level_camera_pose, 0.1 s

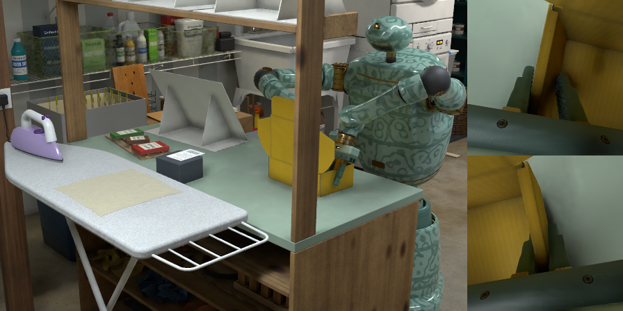R 168 765 2218, -34 90 -28, -63 0 77, 9. L 315 753 2046, -32 89 -32, -64 5 77, 29. Base. Camera 1614, 0 31 95, 100 0 0
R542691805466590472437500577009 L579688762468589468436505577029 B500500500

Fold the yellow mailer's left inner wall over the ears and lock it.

R542692804465589472437499577000 L580689760474589462436514576019
